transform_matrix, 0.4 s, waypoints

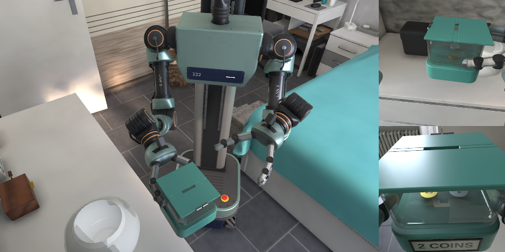R 670 -45 246, 72 65 -26, 67 -74 1, 104, tips 0 -59 147, 12 62 147, -12 62 147. L 604 97 302, 73 -63 -27, -66 -75 0, 126, tips 0 75 145, 12 -74 147, -12 -74 147. Camera 1080 29 836, -74 -10 -66, -14 99 1
right matrix: 0.187 0.671 0.718 0.670 0.177 -0.742 0.647 -0.045 0.966 0.006 -0.258 0.246; gripper: 0.104; thumb: 0.000 -0.059 0.147; index: 0.012 0.062 0.147; middle: -0.012 0.062 0.147
left matrix: 0.205 -0.657 0.726 0.604 -0.179 -0.754 -0.632 0.097 0.962 0.000 -0.272 0.302; gripper: 0.126; thumb: 0.000 0.075 0.145; index: 0.012 -0.074 0.147; middle: -0.012 -0.074 0.147

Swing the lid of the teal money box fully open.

right matrix: 0.172 0.753 0.636 0.684 0.193 -0.658 0.727 -0.019 0.966 -0.002 -0.259 0.246; gripper: 0.089; thumb: 0.000 -0.031 0.147; index: 0.012 0.041 0.150; middle: -0.012 0.035 0.148
left matrix: 0.194 -0.657 0.729 0.604 -0.171 -0.754 -0.634 0.093 0.966 -0.002 -0.258 0.306
